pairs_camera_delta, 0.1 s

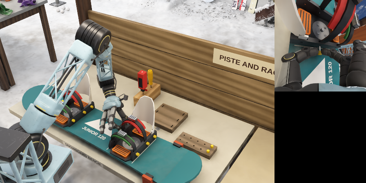R -89 192 1725, 30 93 -24, -59 -2 -81, 7, tips 0 -17 158, 30 109 169, 0 13 161, -30 109 169. Base. Camera 1239, -6 -81 -58

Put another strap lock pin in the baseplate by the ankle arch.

position x=+1 y=+1 z=+0 grip=-7 thumb thumb_x=+0 thumb_y=+4 thumb_z=-2 index index_x=+0 index_y=+0 index_z=+0 middle middle_x=+0 middle_y=-4 middle_z=-2 ring ring_x=+0 ring_y=+1 ring_z=-1 | base forward=+0 left=+0 turn_left=+0.0
